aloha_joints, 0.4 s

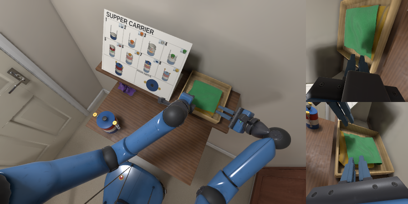R joints 20 32 83 58 -100 74, 654 -225 399, 34 77 -54, 85 0 53, 14. L joints -34 26 100 -19 -82 -64, 636 -72 407, 74 -11 -66, -67 0 -74, 12. Torso joints 841. Base. Camera 293 -51 1037, 36 17 -92, 47 -88 2
[-0.594, 0.459, 1.748, -0.334, -1.423, -1.112, 0.13, 0.348, 0.567, 1.443, 1.018, -1.749, 1.293, 0.15, 0.841, 0.000, 0.000, 0.000]

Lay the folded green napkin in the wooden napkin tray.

[-0.602, 0.479, 1.809, -0.337, -1.503, -1.132, 0.18, 0.364, 0.592, 1.482, 1.027, -1.800, 1.342, 0.18, 0.841, 0.000, 0.000, 0.000]
